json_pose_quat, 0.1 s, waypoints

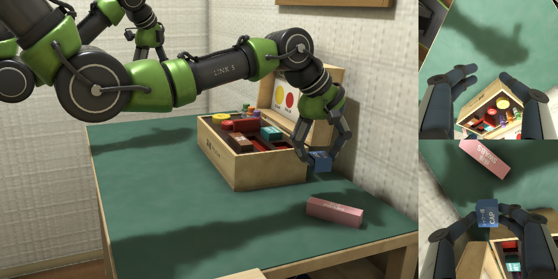R 726 -183 96, 10 5 -99, -97 22 -9, 31, tips 0 -26 145, 12 23 146, -12 22 147. L 476 260 191, 0 0 -100, 82 58 0, 36, tips 0 27 145, 12 -26 146, -12 -26 146. Base. Camera 268 -795 397, 32 89 -34, 94 -34 0
{"right": {"position": [0.726, -0.183, 0.096], "rotation": [0.057, -0.623, 0.780, -0.011], "gripper": 0.031, "thumb": [0.000, -0.026, 0.145], "index": [0.012, 0.023, 0.146], "middle": [-0.012, 0.022, 0.147]}, "left": {"position": [0.476, 0.260, 0.191], "rotation": [0.000, -0.461, -0.888, -0.001], "gripper": 0.036, "thumb": [0.000, 0.027, 0.145], "index": [0.012, -0.026, 0.146], "middle": [-0.012, -0.026, 0.146]}, "base": [0.000, 0.000, 0.000]}

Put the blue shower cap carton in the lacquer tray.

{"right": {"position": [0.702, -0.181, 0.119], "rotation": [0.055, -0.611, 0.789, -0.011], "gripper": 0.017, "thumb": [0.000, -0.018, 0.143], "index": [0.012, 0.017, 0.144], "middle": [-0.012, 0.015, 0.145]}, "left": {"rotation": [0.000, -0.463, -0.887, 0.001], "thumb": [0.000, 0.028, 0.145]}}
